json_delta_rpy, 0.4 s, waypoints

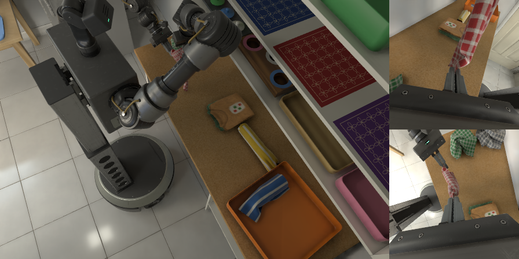R 433 -15 1186, 9 27 -96, 97 -23 3, 2. L 444 122 1005, 16 -79 -60, -98 -19 -1, 2. Base. Camera -63 -752 2175, 27 35 -90, 82 -57 2

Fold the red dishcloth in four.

{"right": {"position": {"x": -21.9, "y": -22.7, "z": -13.9}, "rotation": {"roll": 0.9, "pitch": 0.8, "yaw": 3.5}, "grip": 0.00}, "left": {"position": {"x": -12.3, "y": 15.1, "z": 35.9}, "rotation": {"roll": 10.3, "pitch": 2.5, "yaw": -4.9}, "grip": 0.00}}
